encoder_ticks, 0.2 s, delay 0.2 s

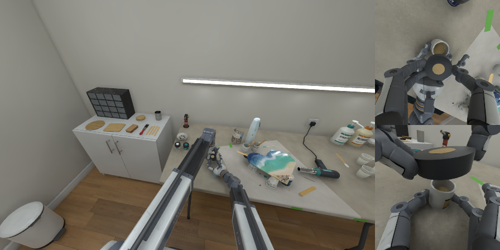R joints 2 62 99 103 -37 -38, 702 -47 24, 79 56 -26, 61 -77 19, 66, tips 0 -22 148, 12 89 138, -12 33 147. L joints -17 91 199 8 -79 155, 681 -51 101, 15 -18 -97, 74 -63 23, 45, tips 0 35 145, 12 -28 146, -12 -27 146. Torso joints 579. Camera 48 16 807, 81 15 -57, 18 -98 0
2067,2757,99,3216,1631,1616,66,0,-22,148,12,89,138,-12,33,147,1859,3083,199,2135,1144,3811,45,0,35,145,12,-28,146,-12,-27,146,579

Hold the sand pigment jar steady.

2062,2750,90,3227,1632,1605,51,0,-9,144,12,89,138,-12,12,142,1859,3083,197,2134,1147,3812,31,0,10,138,12,-7,140,-12,-7,140,579
